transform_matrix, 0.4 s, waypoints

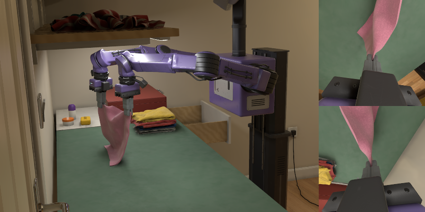R 674 -129 1002, 4 -10 -99, 91 41 0, 4. L 592 72 1003, 1 -4 -100, -91 -41 1, 4. Base. Camera 923 1681 1398, -27 -94 -22, -96 29 -4
right matrix: -0.406 0.913 0.042 0.674 0.907 0.408 -0.104 -0.129 -0.112 -0.004 -0.994 1.002; gripper: 0.004
left matrix: 0.411 -0.911 0.012 0.592 -0.910 -0.412 -0.042 0.072 0.043 0.006 -0.999 1.003; gripper: 0.004
base: 0.000 0.000 0.000

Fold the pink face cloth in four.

right matrix: -0.406 0.913 0.040 0.674 0.907 0.408 -0.102 -0.131 -0.109 -0.005 -0.994 1.002; gripper: 0.000
left matrix: 0.411 -0.911 0.009 0.592 -0.911 -0.412 -0.039 0.070 0.039 0.007 -0.999 1.003; gripper: 0.000
base: 0.000 0.000 -0.001
